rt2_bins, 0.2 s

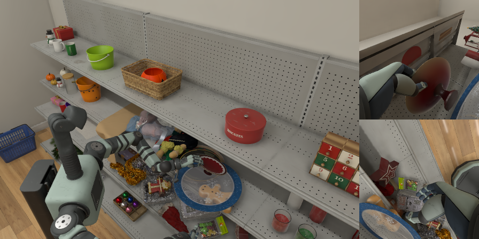R 587 -85 923, 55 83 -13, -7 -11 -99, 44, tips 13 11 104, 17 67 105, 3 68 105, -11 68 102. L 638 244 1037, 90 14 -42, -44 12 -89, 0, tips 15 -35 103, 17 -45 105, 5 -42 104, -10 -40 102. Camera 482 -791 2079, 3 82 -58, 100 -4 0

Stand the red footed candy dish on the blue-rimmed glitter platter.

0 128 128 128 128 128 128 117 128 128 128 128 128 128 128 128 128 128 128 128 133 109 123 121 128 129 255 128 128 128 128 128 128 128 128 128 128 128 128
